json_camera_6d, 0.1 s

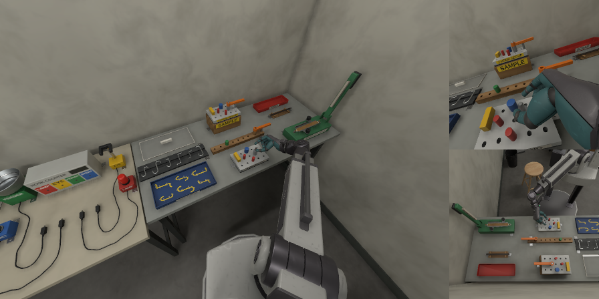R 180 -16 911, -81 39 43, -4 -78 63, 15, tips 16 23 122, 15 72 123, 7 35 85, -9 31 78, -18 33 69. Base. Camera 785, 0 -63 -78
{"arm": {"position": [0.180, -0.016, 0.911], "rotation": [-0.584, -0.493, -0.645, -0.041, -0.775, 0.630], "gripper": 0.015, "thumb": [0.016, 0.023, 0.122], "index": [0.015, 0.072, 0.123], "middle": [0.007, 0.035, 0.085], "ring": [-0.009, 0.031, 0.078], "little": [-0.018, 0.033, 0.069]}, "base": [0.000, 0.000, 0.000]}

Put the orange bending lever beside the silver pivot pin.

{"arm": {"position": [0.188, -0.050, 0.911], "rotation": [-0.627, -0.438, -0.644, -0.105, -0.772, 0.626], "gripper": 0.015, "thumb": [0.015, 0.024, 0.122], "index": [0.015, 0.072, 0.123], "middle": [0.007, 0.036, 0.087], "ring": [-0.009, 0.031, 0.077], "little": [-0.018, 0.032, 0.071]}, "base": [0.000, 0.000, 0.000]}
